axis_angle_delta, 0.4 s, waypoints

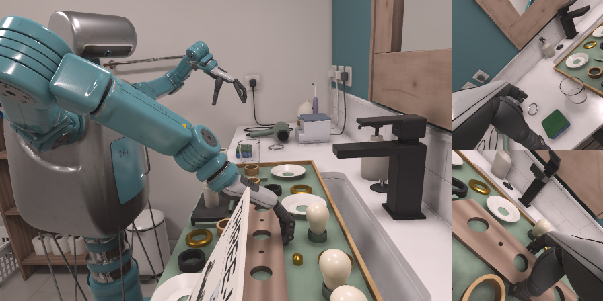R 544 -309 30, 0 0 -100, 100 -1 0, 74, tips 15 5 125, 24 94 126, 6 94 125. L 428 333 226, 0 0 -100, -100 0 0, 96, tips 15 12 123, 21 -106 124, 4 -106 125. Base. Camera 569 -834 368, -14 95 -28, 99 12 -9

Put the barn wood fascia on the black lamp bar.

right position: 0.1 0.0 4.8; gripper: 5.9; thumb: 0.1 2.6 -0.2; index: -0.1 -1.3 0.1; middle: 0.0 -1.4 -0.1
left position: 0.0 0.0 0.0
